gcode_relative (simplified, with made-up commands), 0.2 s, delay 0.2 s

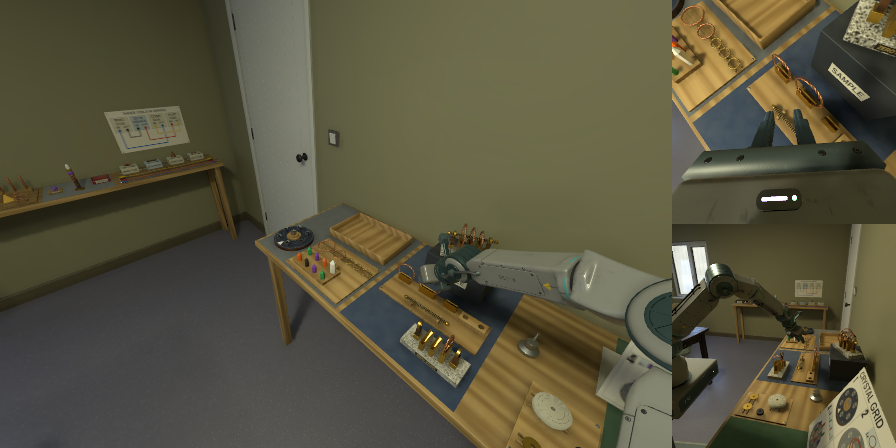R 632 347 158, 43 42 -80, 70 -71 0, 27. Base. Camera -6 206 729, 66 53 -53, 62 -78 0

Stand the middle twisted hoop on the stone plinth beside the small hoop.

G91 G1 X21.8 Y17.0 Z-5.3 A-0.1 B0.2 C8.0 S29.9
